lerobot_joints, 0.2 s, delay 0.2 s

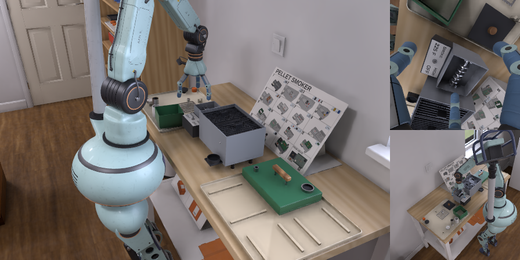R joints -26 8 126 0 40 29, 332 167 183, 0 4 -100, 100 -7 0, 127, tips 0 -72 147, 62 36 147, -62 36 147. Torso joints 321. Base. Camera -236 -1088 786, 36 79 -50, 91 -41 -1
{"j1.pos": -25.6, "j2.pos": 8.2, "j3.pos": 126.5, "j4.pos": 0.5, "j5.pos": 40.5, "j6.pos": 29.3, "grip.pos": 90, "thumb_x.pos": 0.0, "thumb_y.pos": -71.7, "thumb_z.pos": 147.2, "index_x.pos": 61.9, "index_y.pos": 35.8, "index_z.pos": 147.4, "middle_x.pos": -62.1, "middle_y.pos": 35.8, "middle_z.pos": 147.3, "t1.pos": 320.8, "forward.pos": 0.0, "left.pos": 0.0, "turn_left.pos": 0.0}

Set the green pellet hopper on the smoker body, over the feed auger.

{"j1.pos": -33.6, "j2.pos": 10.2, "j3.pos": 129.2, "j4.pos": -1.4, "j5.pos": 36.5, "j6.pos": 40.4, "grip.pos": 92, "thumb_x.pos": 0.0, "thumb_y.pos": -73.5, "thumb_z.pos": 146.6, "index_x.pos": 63.4, "index_y.pos": 36.5, "index_z.pos": 147.1, "middle_x.pos": -63.5, "middle_y.pos": 36.6, "middle_z.pos": 146.9, "t1.pos": 320.8, "forward.pos": -0.1, "left.pos": 0.1, "turn_left.pos": 0.0}
